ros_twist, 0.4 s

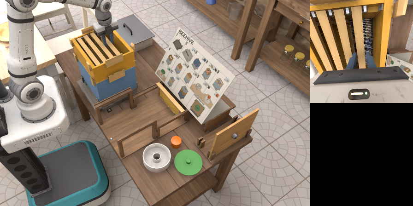R 486 161 335, 1 0 -100, 99 14 1, 28. Base. Camera 226 -966 1288, 25 56 -79, 91 -42 0

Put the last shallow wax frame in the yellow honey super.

twist: {linear: {x: 0.002, y: -0.003, z: 0.046}, angular: {x: -0.01, y: 0.00, z: 0.00}}
gripper: {position: 0.028}
cmd_vel: {linear: {x: 0.000, y: 0.000}, angular: {z: 0.000}}
